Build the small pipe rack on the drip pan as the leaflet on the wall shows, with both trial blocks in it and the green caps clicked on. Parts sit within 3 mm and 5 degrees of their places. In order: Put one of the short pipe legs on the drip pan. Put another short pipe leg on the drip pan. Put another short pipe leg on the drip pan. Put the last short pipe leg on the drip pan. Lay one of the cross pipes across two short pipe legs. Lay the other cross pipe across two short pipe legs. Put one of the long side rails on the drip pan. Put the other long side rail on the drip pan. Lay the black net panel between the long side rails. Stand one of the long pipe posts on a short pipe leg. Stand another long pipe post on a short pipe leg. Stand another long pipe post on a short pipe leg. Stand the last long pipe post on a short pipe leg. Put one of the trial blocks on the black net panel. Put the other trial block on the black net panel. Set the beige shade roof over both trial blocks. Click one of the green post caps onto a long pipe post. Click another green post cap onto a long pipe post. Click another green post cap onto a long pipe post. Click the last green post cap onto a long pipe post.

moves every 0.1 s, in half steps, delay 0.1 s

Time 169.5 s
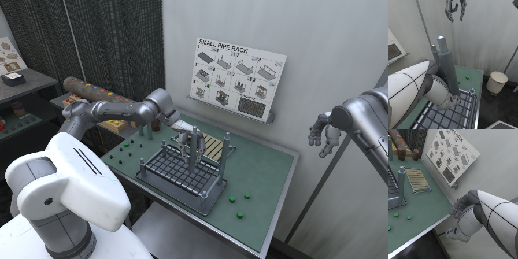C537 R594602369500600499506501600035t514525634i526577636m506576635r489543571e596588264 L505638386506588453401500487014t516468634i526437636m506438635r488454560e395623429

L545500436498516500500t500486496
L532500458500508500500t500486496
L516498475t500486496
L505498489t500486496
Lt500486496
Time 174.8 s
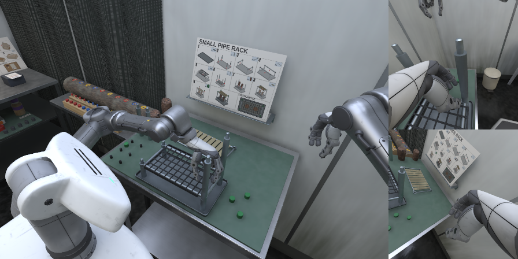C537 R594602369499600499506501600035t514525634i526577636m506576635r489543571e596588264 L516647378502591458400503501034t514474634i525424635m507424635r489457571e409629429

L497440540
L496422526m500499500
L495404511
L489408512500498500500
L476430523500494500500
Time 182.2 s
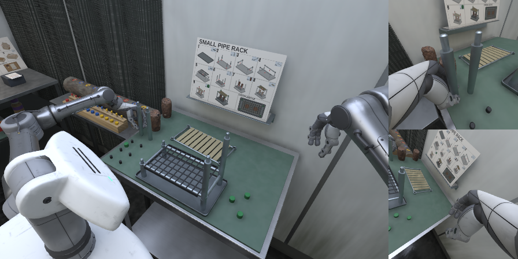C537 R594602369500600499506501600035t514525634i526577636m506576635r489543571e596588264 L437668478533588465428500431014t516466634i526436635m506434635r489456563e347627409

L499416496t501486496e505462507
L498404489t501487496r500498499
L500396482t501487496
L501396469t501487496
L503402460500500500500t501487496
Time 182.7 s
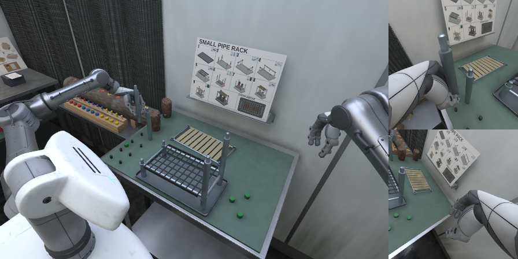C537 R594602369500600499506501600035t514525634i526577636m506576635r489543571e596588264 L437644475533588465428500431014t516466634i526436635m506434635r489454561e346617409

L508424446t500487496
L513448433t500487496
L525474419t500487496
L539496410t500487496
L555512412t500487496
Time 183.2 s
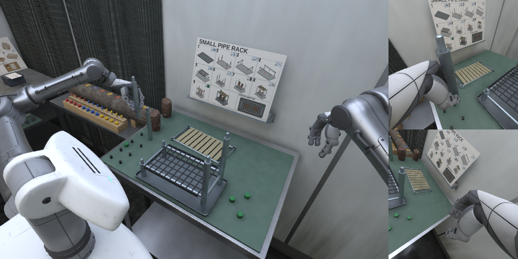C537 R594602369500600499506501600035t514525634i526577636m506576635r489543571e596588264 L441630458533588466428500431014t516465634i526436635m506434635r489453560e341607403

L565522423t500487496
L578526436t500487496e525520526
L586524448t500487496e540526540
L585520462t500487496e547534546
L574514472t500487496e549536544
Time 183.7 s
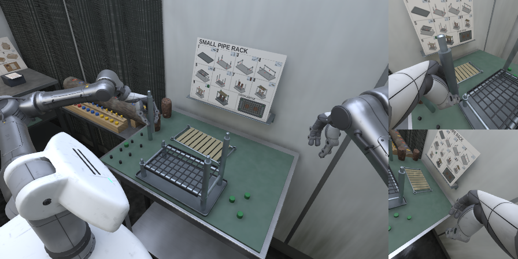C537 R594602369500600499506501600035t514525634i526577636m506576635r489543571e596588264 L461636441533588465428500431014t516465634i526436635m506434635r489453560e344609406

L549510482t500487496i498507497
L527504490t500487496
L511500496t500487496
Lt500487496
Lt500487496
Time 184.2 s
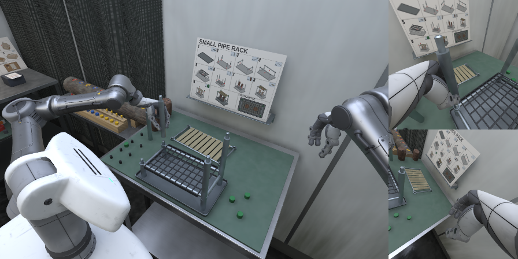C537 R594602369500600499506501600035t514525634i526577636m506576635r489543571e596588264 L471639438533588465428500431014t516466634i525436635m506434635r489453560e352614413

Lt500487496m501506498
Lt500487496
Lt499487496
Lt499487496
L497498497t499487496i499506498m499507497
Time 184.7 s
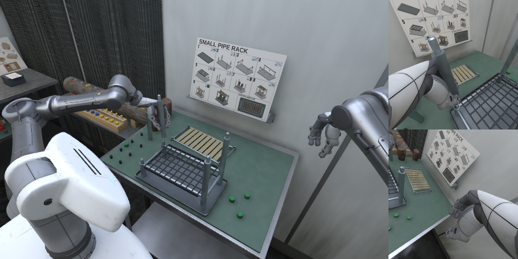C537 R594602369499600499506501600035t514525634i526577636m506576635r489543571e596588264 L471639438533588465428500431014t516466634i525436635m507434635r489453560e352615413

Lt499487496
Lt499487496
Lt499487496
Lt499487496
L498498498504500501500t499487496
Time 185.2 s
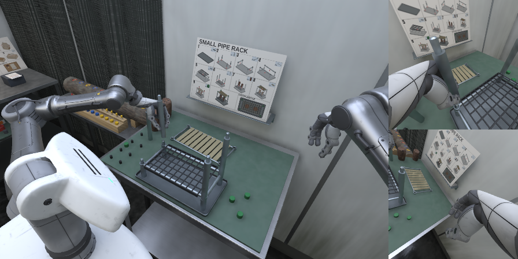C537 R594602369499600499506501600035t514525634i526577636m506576635r489543571e596588264 L471639438533588465428500431014t516466634i526436635m506434635r489453560e352614412

L499498496509500506500t499487496
L499496494512500509500t499487496
L501496494512500509500t499487496
L501496494513500507500t499487496
L499496496509500506500t499487496
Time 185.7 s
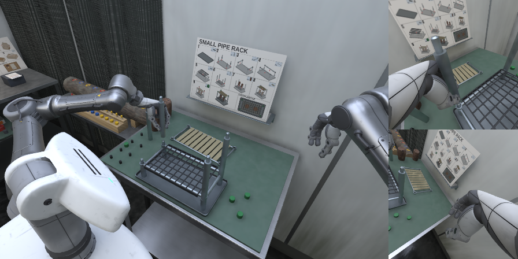C537 R594602369500600499506501600035t514525634i526577636m506576635r489543571e596588264 L471639437528592473428502431014t516466634i526436635m506434635r489453560e353614413

L499498496505500503500t499487496
Lt499487496
Lt499487496
Lt499487496
Lt499487496
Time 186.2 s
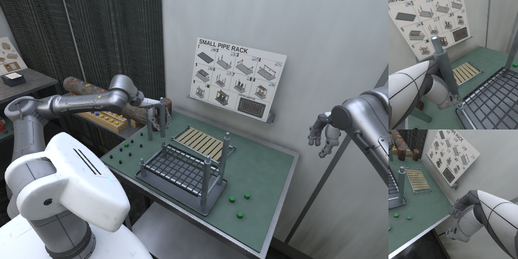C537 R594602369499600499506501600035t514525634i526577636m506576635r489543571e596588264 L471639437526594477428503431014t516466634i526436635m506434635r489453560e354613414

L498504498t499487496
L497518497497500497500t498487496
L497526497497500495500t498487496
L498526500t498487496
L498526500t498487496
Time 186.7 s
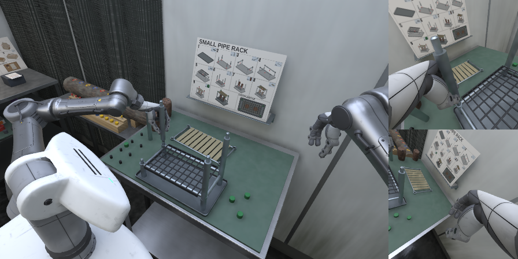C537 R594602369499600499506501600035t514525634i526577636m506576635r489543571e596588264 L471643437528593475428503431014t516466634i526436635m506434635r489453560e353615413

L498526498t498487496
L498524498t498487496
L498520498t498487496
L498514498t498487496
Lt498487496
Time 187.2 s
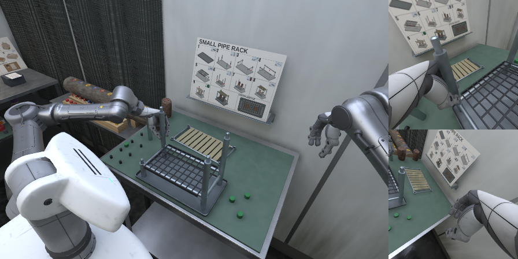C537 R594602369499600499506501600035t514525634i526577636m506576635r489543571e596588264 L471650437528593475428503431014t516466634i526436635m506434635r489453560e352618413

L498500498t498487496
Lt498487496
Lt498487496
Lt498487496
Lt498487496
Lt499494498i499503499m500504498
Lt500501500i500501500m500501500
Li500499500m500499500
hold
Lt500501500i500499500m500499500
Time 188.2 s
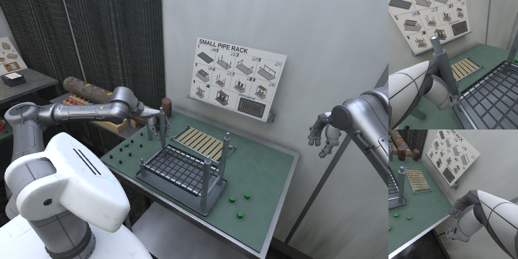C537 R594602369499600499506501600035t514525634i526577636m506576635r489543571e596588264 L471650437528593475428503431017t516467634i526435635m506434635r489453560e352619413

Li500499500m500498500
Lt499505500i500494500m500494500
Lt499507500i500490500m500491500r500502505
Lt499506500m500493500r500503507
Lr500503507
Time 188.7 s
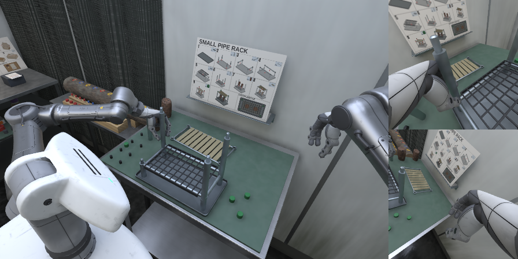C537 R594602369499600499506501600035t514525634i526577636m506576635r489543571e596588264 L471650437528593475428503431027t515471634i526429635m506428635r489454561e352619413

Lr500501506
Lr500500504
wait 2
Lr500500501
L498496498
hold
